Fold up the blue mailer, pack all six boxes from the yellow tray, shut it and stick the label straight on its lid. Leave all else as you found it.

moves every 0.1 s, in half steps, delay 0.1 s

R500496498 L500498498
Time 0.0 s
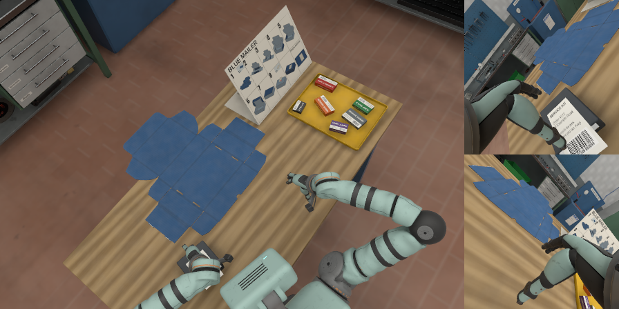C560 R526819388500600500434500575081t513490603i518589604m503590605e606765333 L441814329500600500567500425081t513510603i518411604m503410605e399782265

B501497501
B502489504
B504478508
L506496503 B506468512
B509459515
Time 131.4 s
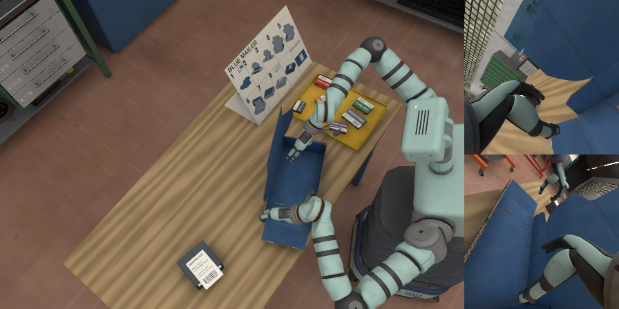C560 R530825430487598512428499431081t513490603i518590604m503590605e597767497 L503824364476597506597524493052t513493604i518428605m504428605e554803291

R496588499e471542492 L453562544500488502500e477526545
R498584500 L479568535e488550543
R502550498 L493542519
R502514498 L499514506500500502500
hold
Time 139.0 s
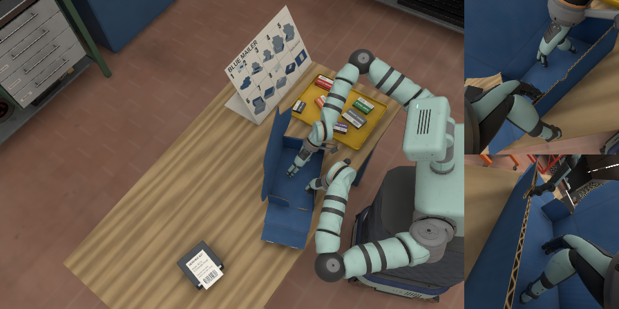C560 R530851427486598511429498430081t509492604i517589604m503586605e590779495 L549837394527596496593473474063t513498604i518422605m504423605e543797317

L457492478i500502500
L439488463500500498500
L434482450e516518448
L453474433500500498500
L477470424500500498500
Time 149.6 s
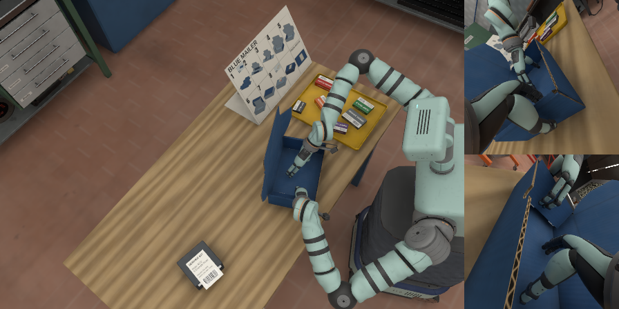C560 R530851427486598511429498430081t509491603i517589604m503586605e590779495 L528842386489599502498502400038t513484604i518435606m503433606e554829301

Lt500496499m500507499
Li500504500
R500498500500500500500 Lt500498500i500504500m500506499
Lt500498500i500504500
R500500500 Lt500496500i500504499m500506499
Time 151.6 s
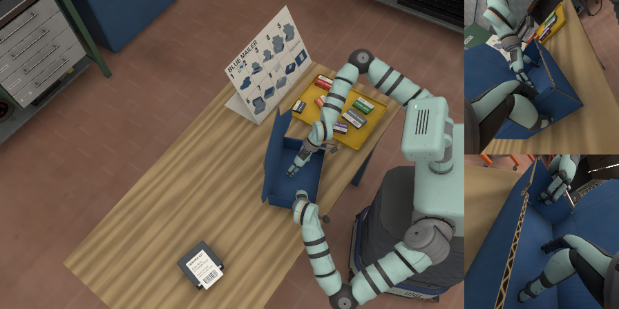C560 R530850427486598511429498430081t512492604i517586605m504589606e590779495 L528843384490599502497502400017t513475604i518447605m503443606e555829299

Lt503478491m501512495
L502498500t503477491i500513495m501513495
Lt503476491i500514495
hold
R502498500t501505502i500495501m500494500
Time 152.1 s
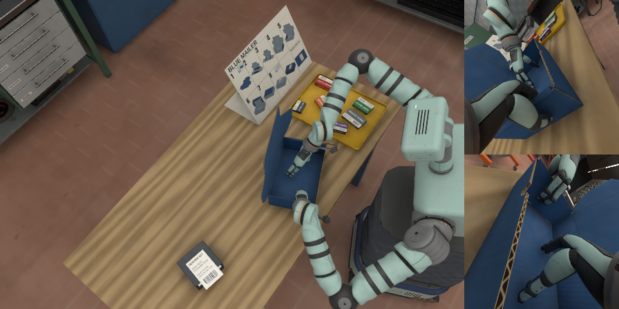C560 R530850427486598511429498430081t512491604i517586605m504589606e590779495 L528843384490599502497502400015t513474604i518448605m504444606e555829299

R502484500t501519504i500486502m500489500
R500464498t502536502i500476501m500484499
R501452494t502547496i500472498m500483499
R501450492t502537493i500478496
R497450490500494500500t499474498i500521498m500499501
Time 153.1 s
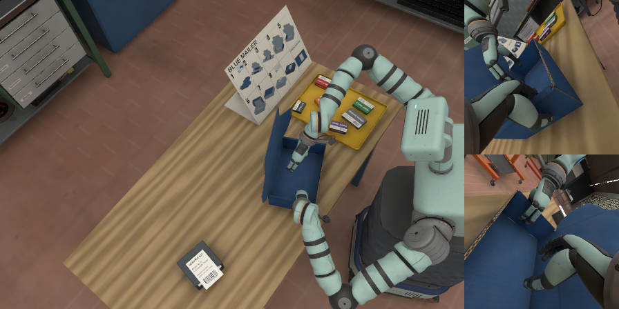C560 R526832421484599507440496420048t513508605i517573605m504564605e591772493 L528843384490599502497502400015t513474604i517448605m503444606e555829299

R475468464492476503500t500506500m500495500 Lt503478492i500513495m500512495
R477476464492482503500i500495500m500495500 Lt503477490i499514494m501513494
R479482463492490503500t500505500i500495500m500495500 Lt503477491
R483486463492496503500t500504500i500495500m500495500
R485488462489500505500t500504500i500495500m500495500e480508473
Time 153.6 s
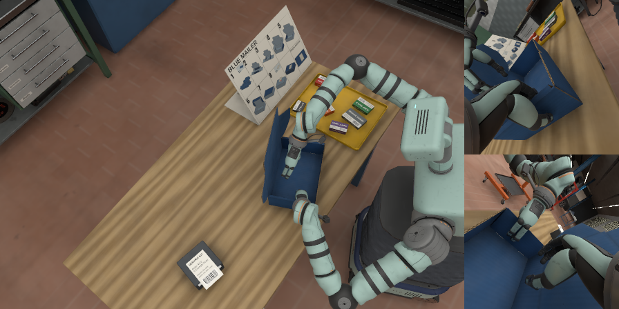C560 R519824410482598496457489410037t513513605i517568605m504557605e584777487 L528843384490599502497502400014t513473603i517448605m504445606e555829299

R486488460489500505500t500505500i500495500m500495500
R488490460491500505500t499505500i500495500m500495500
R490492460492500503500t499505500i500495500m500495500
R493492463493500503500t500505500i500495500m500495500
R492496469495502503500t500505500i500495500m500495500
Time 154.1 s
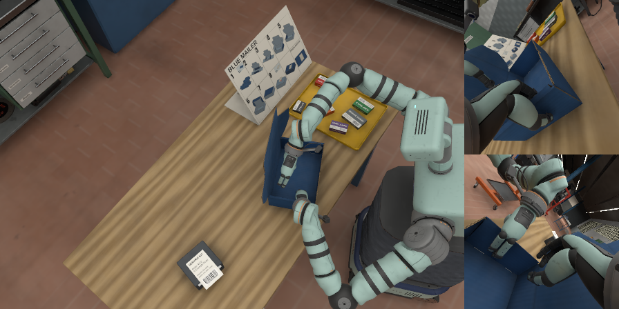C560 R514822398480597488458480411023t513520605i517560605m504549605e580779480 L528843384490599502497502400013t513473604i517448605m504446605e555829299

R496500473t500505500i500495500m500495500
R497506477t500505500i500495500m500495500
R497508481498500500500t500506500i500495500
R498510484t500506500i500494500
Rt500506500i500494500
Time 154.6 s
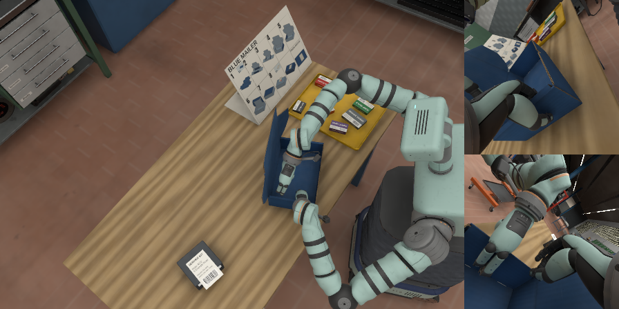C560 R512823391479597486458478412008t513527605i517552606m504542606e577780474 L528843384490599502497502400013t513473603i517448605m504446605e555829299

Rt500506500i500494500
Rt500506500i500494500
R504502503t500508497i500494498m500498498
R501514504t503524489i499484493m500493496
R501518504500498498500t504529484i499481489m501491494
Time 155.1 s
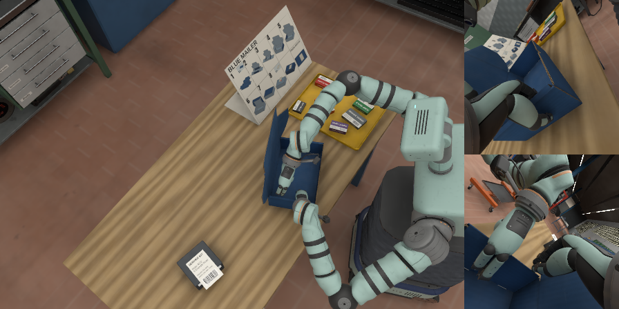C560 R512825390479597485458477412000t513535605i517544606m504541605e576781473 L528843384490599502497502400013t513473603i517448605m504446605e555829299

Rt503521490i499486493m501494497
Rt502509495i499492496m501498499
Rt502500500i501498500m501501501
Rt501497500i502498500m500501501
Rt500497500
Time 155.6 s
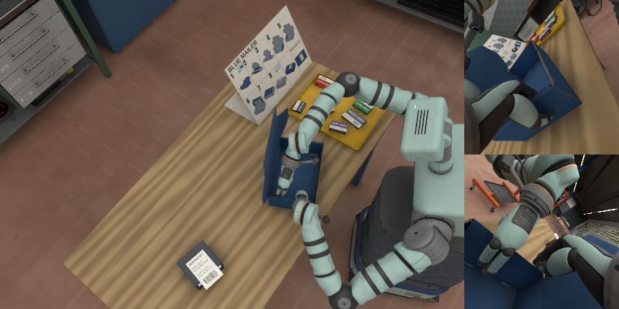C560 R512827390480597485458478412000t512540602i518544605m503539604e576783473 L528843384490599502497502400013t513473603i517448605m504446605e555829299

Ri500498499
R504496503
hold
hold
R502500500500496500500
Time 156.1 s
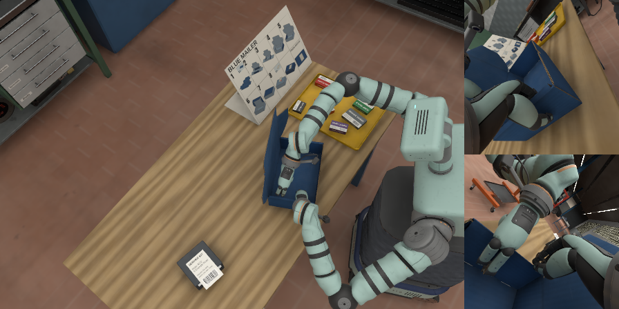C560 R512827390480597485458478412000t513538602i519544606m503540604e576783473 L528843384490599502497502400013t513473603i517448605m504446605e555829299

R502502498500490500500 Lt504469483i500520491m500516492
R502502498500488500500 L502498500t505466480i500522489m500517491
R500502498500486502500 Lt505465480i499524489m500519491
R500502498500488502500 L502498500t503473486i498519491m500516492
R502502498500490500500 Lt502475488i499518492
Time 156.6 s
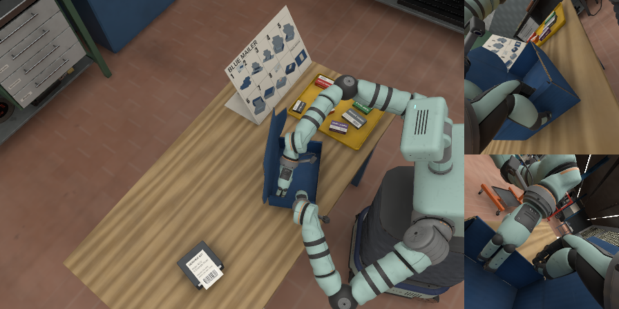C560 R511828390481597484466478408000t513538602i519544606m503539604e575787473 L528843384490599502498502400008t514469602i518450604m505447605e555829299

Lt501479490i497514494m498514493
Lt501476489i493512495m499515493
R504496501 Lt502472485i493515493m500516492
L502498500t504469482i496520490m501517491
Lt504471484i496519491
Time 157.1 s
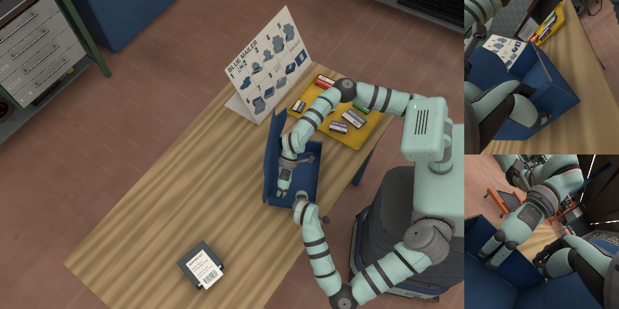C560 R511829389482597483470478407000t513538602i519544606m503539604e574790472 L528844384490599502498502400008t513469602i520451605m505448605e555829299

R502500500 Lt503477490i496514494m499514493
R502504500 Lt504477489i497515493
R504506503 Lt505473486i497517492m500516492
R504506503i499498499 Lt506470483i499521490m500517491
R504506503 Lt506468481i500522488
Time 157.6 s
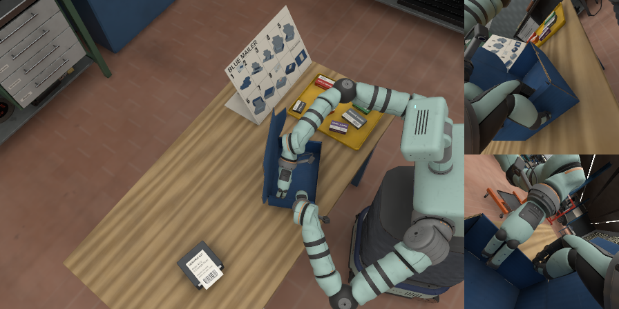C560 R511830389482597483470478407000t513538602i519544606m503539604e574790472 L528844384490599502497502400007t513469602i517451604m504448605e556829299

R504508503m500498500
R503508505 Li499520489
R501508504
hold
hold
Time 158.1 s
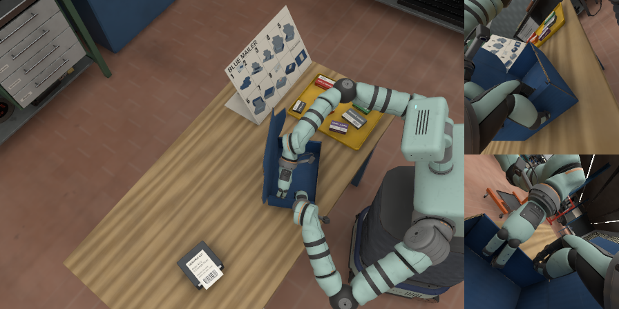C560 R512830389482597482470477407000t513537602i519545605m503538605e574791473 L528844384490599502497502400005t512468602i519452604m500449605e556830299

R503510505
R503512505 L502498502
R503514507
R503516507502498500500t499500500i499496499 L502500500
R501518506 Lt507470483i497519490m504516491
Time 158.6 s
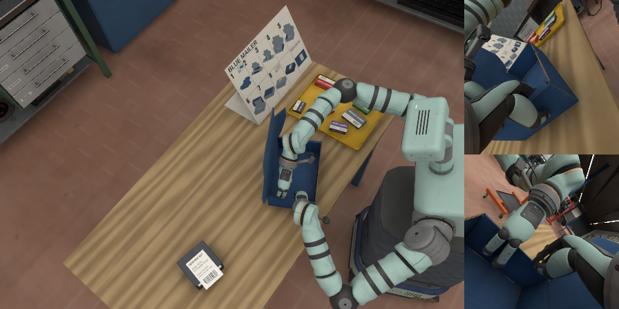C560 R512830390482597482470477407000t513537602i519546606m503538605e574791473 L528844384490599502497502400004t512467602i519453604m501449605e556830299

R501520506 L502500502
Lm502517490
Ri500494498
hold
hold
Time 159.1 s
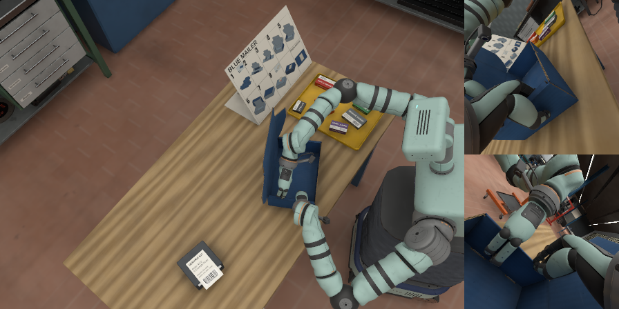C560 R512830390482596481471476407000t513537602i518547606m503538605e574792473 L528844384489599503498502400003t512467602i518453604m504450604e556830299

hold
L502502502
R503522507
R503522508 L502504502
R503524508i499494498
R503526507
R501526506 L502506502
hold
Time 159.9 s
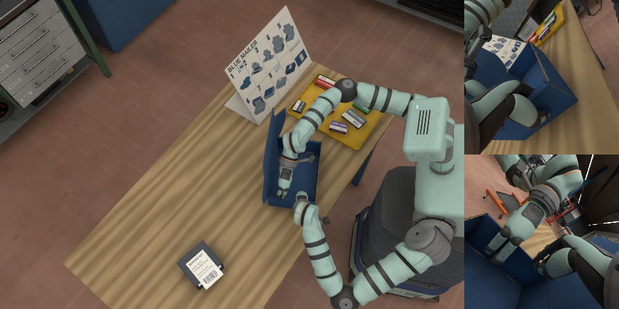C560 R512831390481596481471476407000t513537602i518548607m503538605e575792474 L528844384489599503498502400003t512467602i518453604m503450604e556830299

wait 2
Rt498500500 Lt508476488i498516492m501514492
Lt507481491i498513494m501513493
Lt507484493i497511495m500512493
R501526506 Lt506485494i497509496m499511494
Lt506487495i500508496
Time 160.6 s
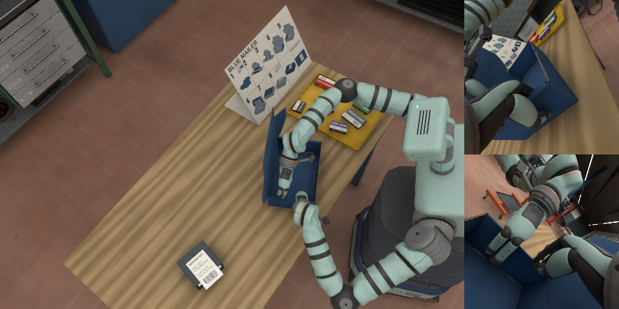C560 R512831390482596481471476407000t513538602i518549607m503538605e575792474 L528844384489599503498502400004t513468602i518453604m505450604e556830299

Lt507488496i500508497m500510495
Li500507497m500509495
Lt506489496i500506498
Lm501508496
Lt506489496
Lt506485494i499508497m500509495
R499518504 Lt507473486i499516492m500514493
R500510502 L500502500t508469482i499519490m500515492
R500504502 Lt508468481i500521489m502516491
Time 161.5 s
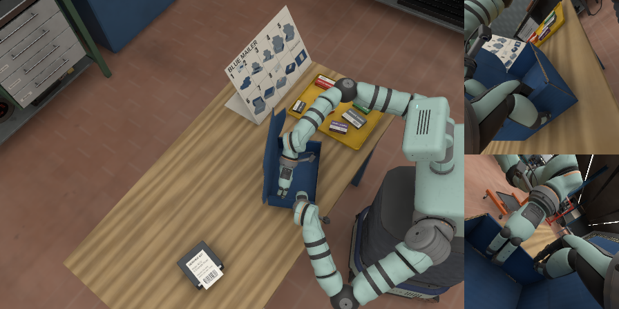C560 R512831390482596481471476407000t513538602i518549607m503538605e575792474 L528844384489599503497502400004t513468602i517453604m503450603e556830299

R500498502 L500500500
R502494502
R502492502 Lm504516491
Rt498501500 L500498498
R504496501m500502500
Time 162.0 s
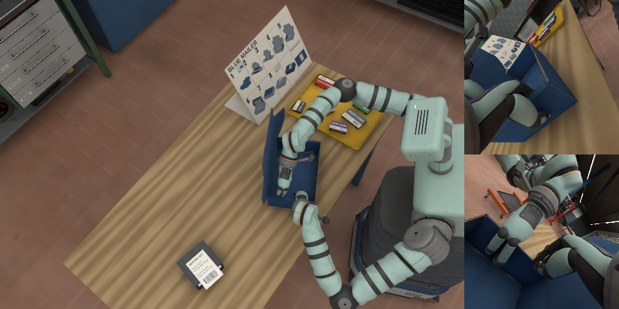C560 R512830391482597483471478407000t513537603i518545606m503538605e575791474 L528844384490599503497502400003t512468603i517454604m501451604e556830299

hold
Rt499501500m500502500
hold
hold
R502500500
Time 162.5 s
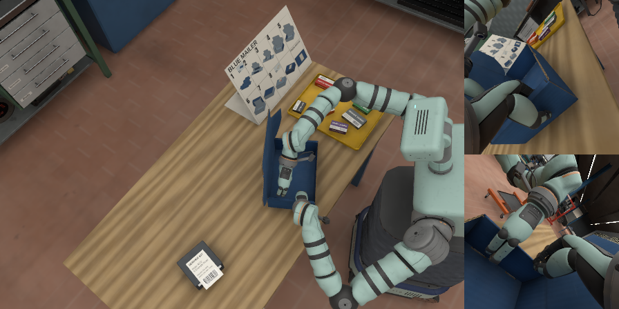C560 R512829391482597483471478407000t513537603i518544605m503539604e575790474 L528844384490599502497502400003t514468603i517453604m505452603e556830298

R502502500
hold
hold
hold
R502494498
R503490494i500497499
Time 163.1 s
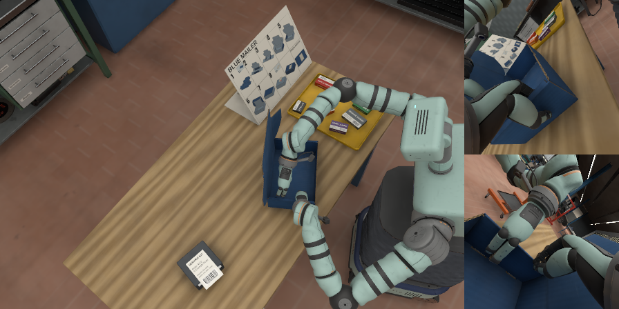C560 R512830390482597483471478407000t513537603i518544605m503539604e575791473 L528844384490599502497502400003t514468603i517453604m505452603e556830298

R501494492e497496490
R501500492
R503504494
R502508498t498500499 L502500502
R502512500
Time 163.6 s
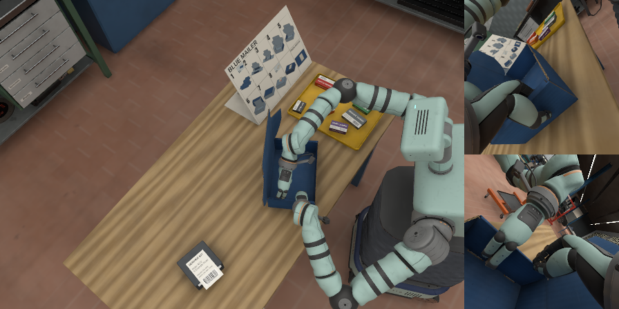C560 R511830388482597483471478407000t513538603i519545606m503539604e574789472 L528844384490599502497502400003t514468603i517454604m505452603e556830298

R502512500 L502502500
R502516502m500498500 L502504500
R502522502 L502508502
R502526500 L502510502
R500530500t499500500 L502512500
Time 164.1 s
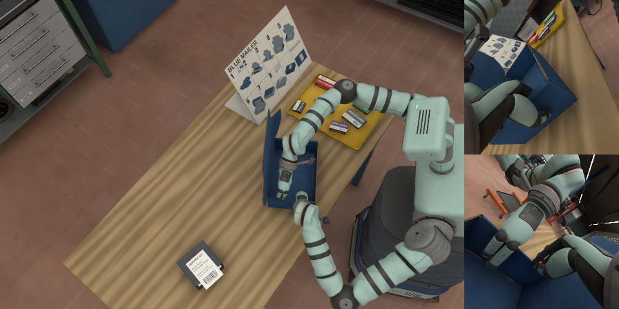C560 R512830388481597482471477407000t513537602i518545606m503538605e574791472 L528844384489599503498502400003t513468603i517454604m505452603e556830299

R500528502 L500514500
Rt499503499i499495498m500499500 L500516502
R499528504t499504499i499494498 Lt505467480i499522488m499512495
hold
Rt500504500
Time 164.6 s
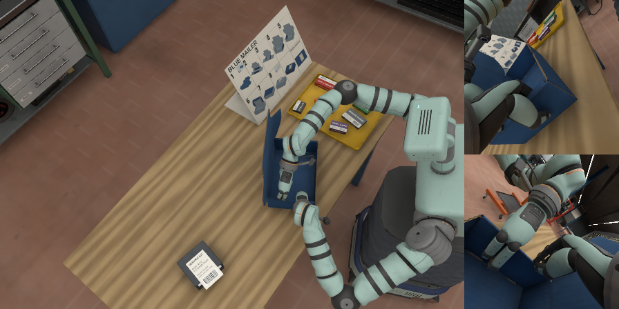C560 R512831387481596481471476407000t513538602i518545605m503537604e574792471 L528844384489599503498503400003t513468602i517454604m504452603e556830299

hold
hold
hold
R497516506
R497504504t500503499
R497496504
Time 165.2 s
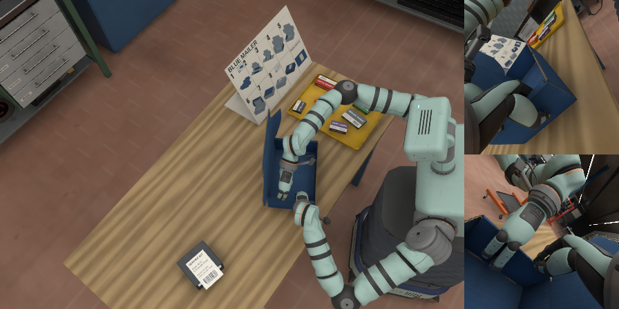C560 R512831388481596481471476407000t513539603i518546606m503538605e574792471 L528845384489599503498503400003t512468602i518454604m502451604e556831299

R499490504
R501490504
R502496502t500503499m500501499
R500502502t500504499
R499508504t501505498i499493498
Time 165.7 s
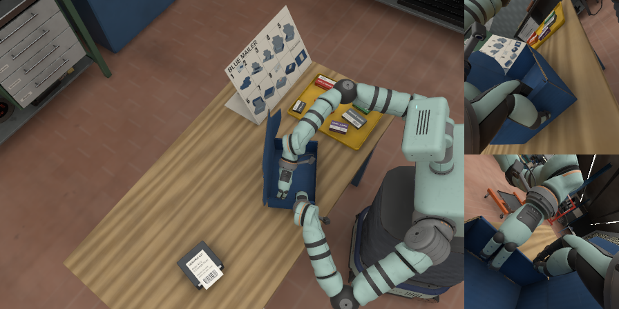C560 R512830388482597483471478407000t513538604i518545606m503538605e574791471 L528844384489599503498503400003t512468602i518454604m502451604e556830298

R501510504t501507497i499492497
R501512506i499492497m501496499
R501516508t501500500i500496498m501498500
R501522508
R499524508t499500500i500495498
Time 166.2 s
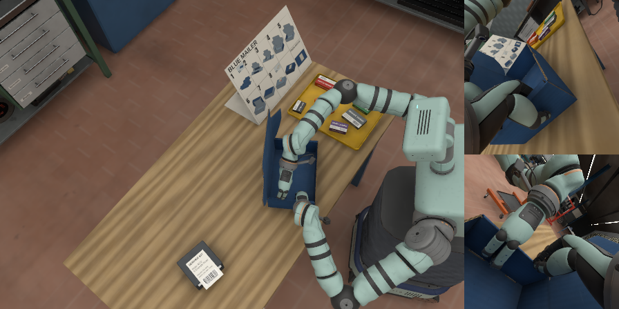C560 R512830389481597482471477407000t513539603i518547606m504538605e574792472 L528844384489599503498503400003t512468602i518454604m502451604e556830299

R499528510
R499530510i500493498
R499530508
Rt499501500
hold
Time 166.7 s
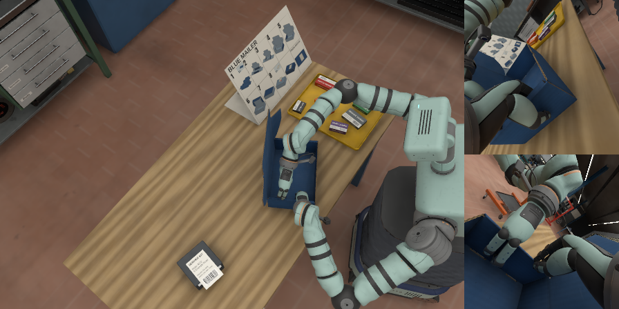C560 R512831389481596481471476407000t514539603i518550607m504538605e574793473 L528844384489599503498503400003t512468602i518454604m502451604e556831299

hold
L500510502t505472485i498518491m502511496
L500506502t504479490i499513494m502508497
L500504502t503486494i499509496m501506498
R499530506 L500502502t502489496i498506497m500505498
Lt501491498i498504498m500504499
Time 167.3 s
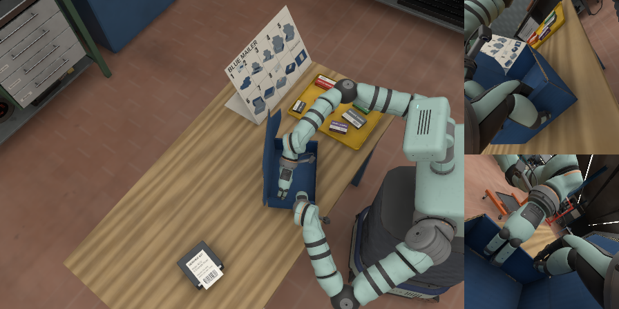C560 R512831389481596480471475408000t514539604i518550607m504538605e574793473 L528844384489599503498502400004t513469603i519453604m504451604e556830299

Lt501493498i499503499m500503499
Lt501494498i500503499m500502499
Lt501495498i500502499
Lt501496499
hold
